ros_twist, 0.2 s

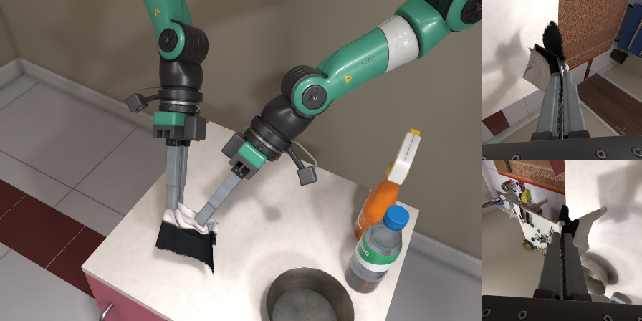R 239 -22 886, 64 29 -72, -77 18 -61, 3. L 241 32 885, 62 -34 -71, 78 11 62, 3. Base. Camera 586 215 1451, -62 -24 -74, -43 90 7

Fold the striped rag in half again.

right_twist: {linear: {x: 0.090, y: -0.004, z: 0.027}, angular: {x: -0.06, y: -0.56, z: -0.03}}
right_gripper: {position: 0.004}
left_twist: {linear: {x: 0.090, y: -0.004, z: 0.028}, angular: {x: 0.02, y: -0.57, z: 0.04}}
left_gripper: {position: 0.000}
cmd_vel: {linear: {x: 0.000, y: 0.000}, angular: {z: 0.00}}
